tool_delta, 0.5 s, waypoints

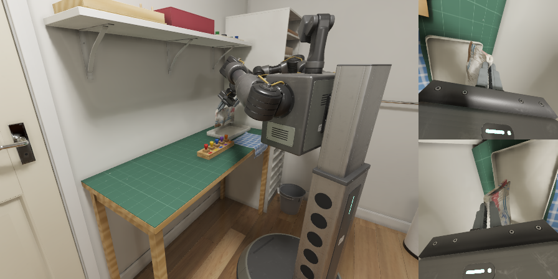R 190 276 1529, -49 80 35, 65 60 -46, 8. L 65 274 1350, -50 79 35, -65 -61 46, 5. Base. Camera 1263, 0 34 94, 100 0 0

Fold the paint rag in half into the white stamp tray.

R500500499500500500499 L500500498500500500502 B558498462
